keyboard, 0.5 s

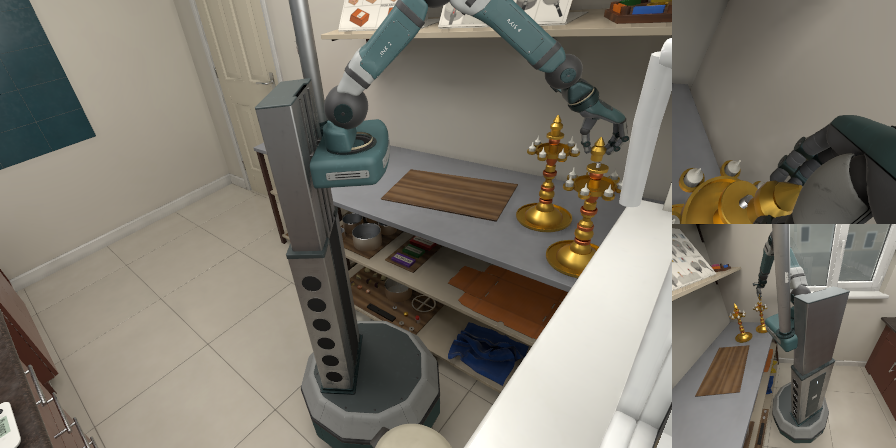R 602 490 970, 1 100 5, 97 0 -23, 29, tips 15 24 124, 22 68 125, 4 68 126. Base. Camera 865, -8 53 84, 99 15 0

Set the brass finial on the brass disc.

> d12 f9 w6 q1 x15
